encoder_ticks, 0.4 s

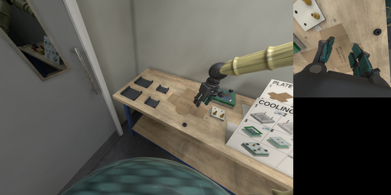R joints 155 40 10 123 -59 -50 21, 595 -346 118, 1 0 -100, -30 96 0, 54. Torso joints 595. Base. Camera 132 2 597, 72 3 -70, 4 -100 0
3813,2506,2164,3452,1382,1481,2284,54,595,0,0,2048

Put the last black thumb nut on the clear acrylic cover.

3825,2509,2229,3580,1315,1486,2155,54,596,0,0,2048
